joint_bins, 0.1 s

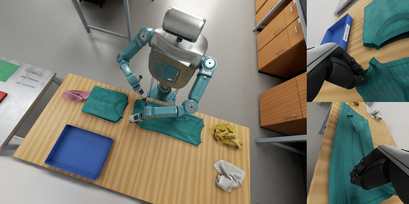R joints 32 35 -45 121 56 -74 -16, 367 -75 901, 0 0 -100, 27 96 0, 0, tips 14 42 124, 21 52 125, 4 50 125. L joints 73 12 -81 70 59 -49 14, 570 -26 902, 0 0 -100, -70 72 0, 0, tips 14 -35 125, 21 -50 125, 4 -50 126. Torso joints 344. Base. Camera 720 150 1887, -35 -12 -93, -51 86 7

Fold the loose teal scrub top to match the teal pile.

127 129 128 127 128 130 126 96 128 122 128 128 133 128 128 137 128 127 126 128 124 128 130 127 0 128 128 128 128 128 128 128 128 128 128 128 128 128
